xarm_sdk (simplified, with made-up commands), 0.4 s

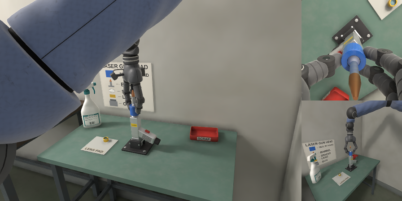R 646 -474 193, 1 -1 -100, 95 31 0, 26, tips 0 -25 176, 15 27 179, -15 19 177. Base. Camera -152 -473 525, 93 -7 -36, -10 -99 -6
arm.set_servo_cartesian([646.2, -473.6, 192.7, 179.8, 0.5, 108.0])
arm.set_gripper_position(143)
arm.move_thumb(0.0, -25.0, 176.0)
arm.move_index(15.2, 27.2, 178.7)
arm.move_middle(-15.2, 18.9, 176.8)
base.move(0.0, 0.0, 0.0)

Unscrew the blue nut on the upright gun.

arm.set_servo_cartesian([646.8, -470.2, 193.4, 179.7, 0.6, 152.4])
arm.set_gripper_position(24)
arm.move_thumb(0.0, -8.5, 170.1)
arm.move_index(15.2, 10.6, 173.7)
arm.move_middle(-15.2, 10.9, 173.3)
base.move(0.2, -0.1, 0.0)
